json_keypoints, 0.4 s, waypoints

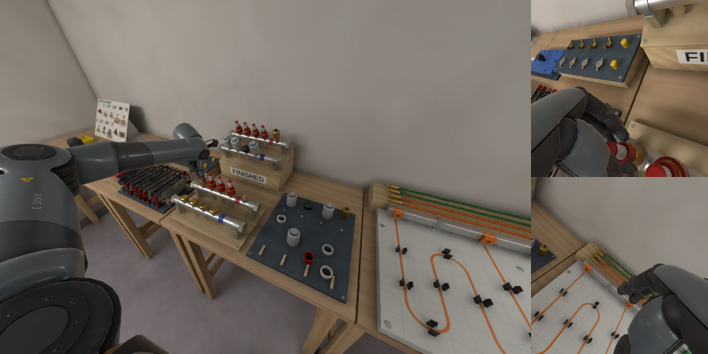R 401 -364 403, -1 0 -100, 100 0 -1, 96, tips 17 -13 122, 29 106 123, 6 107 125, -18 107 121. L 613 529 129, -13 -15 -98, -64 -74 20, 26, tips 17 -25 124, 25 -68 125, 6 -68 124, -13 -40 64. Base. Head 22 36. Camera 131 33 577, 75 30 -58, 37 -93 0
{"right": {"points": [401.7, -364.1, 523.4, 343.0, -364.3, 403.8, 459.0, -364.4, 403.0], "thumb": [16.9, -12.7, 121.9], "index": [29.1, 106.0, 123.5], "middle": [5.6, 107.0, 124.6], "ring": [-18.0, 106.8, 121.1]}, "left": {"points": [628.9, 547.5, 246.4, 598.4, 512.2, 133.4, 627.8, 546.4, 124.2], "thumb": [17.3, -25.3, 123.6], "index": [25.4, -67.6, 124.6], "middle": [5.6, -68.2, 124.3], "ring": [-13.2, -40.5, 63.8]}, "base": [0.0, 0.0, 0.000], "head": [0.384, 0.621]}

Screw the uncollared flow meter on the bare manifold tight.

{"right": {"points": [401.8, -364.8, 523.5, 343.8, -364.7, 403.5, 459.8, -364.9, 403.4]}, "left": {"points": [608.8, 553.0, 247.1, 617.1, 507.2, 134.1, 609.3, 551.6, 124.9], "thumb": [16.4, -25.4, 123.6], "index": [25.4, -68.3, 124.8], "middle": [5.6, -68.4, 124.2], "ring": [-13.4, -40.6, 64.9]}}
